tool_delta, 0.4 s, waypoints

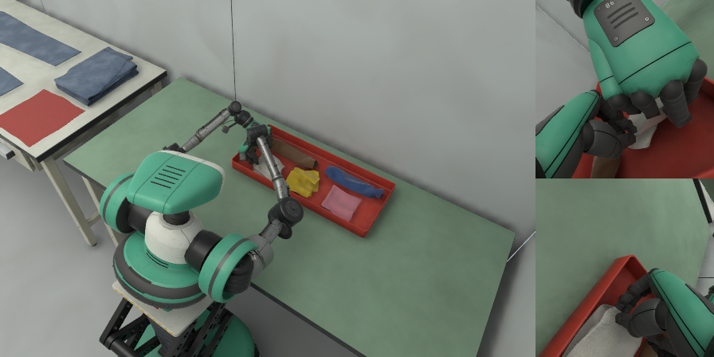R -23 1228 1153, 40 92 5, -78 31 54, 0, tips 14 38 124, 23 52 125, 7 53 126, -10 43 56, -22 42 51. L 25 1228 1222, 32 94 -10, -78 32 54, 0, tips 17 -38 124, 25 -47 125, 6 -43 123, -10 -43 56, -22 -42 51. Base. Camera 1274, 2 76 65, 100 -3 0

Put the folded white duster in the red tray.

R502512509500501500500t507538478i496481490m498481489r500500500l501499501 L501512509501501500500t503462479i492518490m498514490r500500500l500500500 B500500500
